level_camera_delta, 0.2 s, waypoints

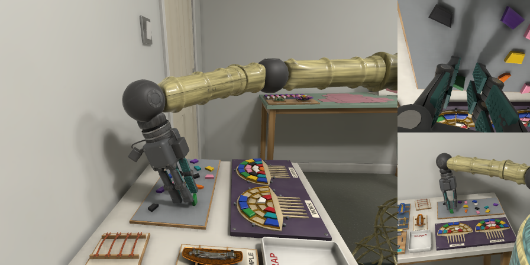R -48 296 506, 30 95 5, 32 -14 94, 23. Camera 338, -1 29 96, 100 4 0

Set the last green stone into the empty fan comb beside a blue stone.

R502484500500500501500
